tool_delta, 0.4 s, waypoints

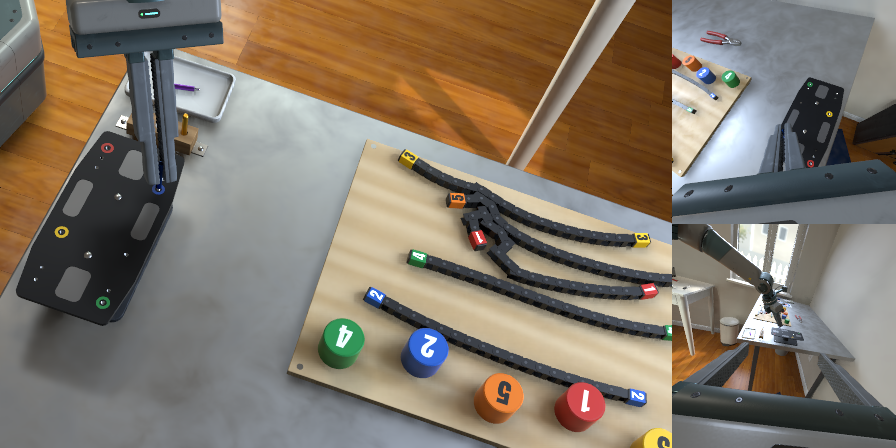R -464 596 703, 87 30 -40, -38 -12 -92, 128. L -25 755 528, 17 82 -54, -95 0 -30, 5. Camera 839, 16 83 53, 98 -19 0

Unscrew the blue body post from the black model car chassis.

R500500500 L501500500526500463495
